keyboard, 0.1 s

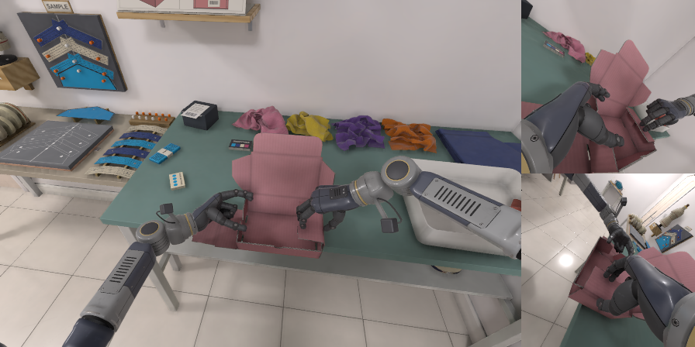R 140 535 398, -16 98 9, -98 -17 14, 44, tips 15 17 125, 24 77 126, 7 76 126, -10 40 66, -21 39 60. L -42 538 445, 98 12 -12, -13 9 -99, 85, tips 15 4 124, 24 -97 125, 6 -97 126, -9 -41 66, -22 -39 60. Base. Head 8 42. Camera 1419, 0 67 74, 100 0 0

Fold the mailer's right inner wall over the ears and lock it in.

R> x1 L> f3 x2 thumb 0 -3 0 index 0 3 0 middle 0 2 0
